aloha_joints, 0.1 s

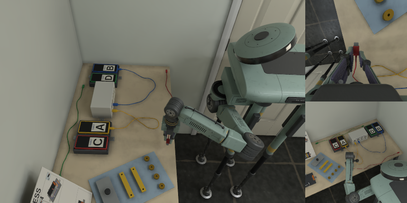R joints -102 106 65 122 -117 -102 -108, 512 213 925, 0 0 -100, 99 -16 0, 15. Torso joints 553. Base. Camera 648 881 1983, -4 -65 -76, -100 0 5
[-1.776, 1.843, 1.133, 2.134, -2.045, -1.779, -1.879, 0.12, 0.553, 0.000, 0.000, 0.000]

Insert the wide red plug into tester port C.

[-1.624, 1.865, 1.137, 2.055, -2.044, -1.799, -1.786, 0.07, 0.553, 0.000, 0.000, 0.000]
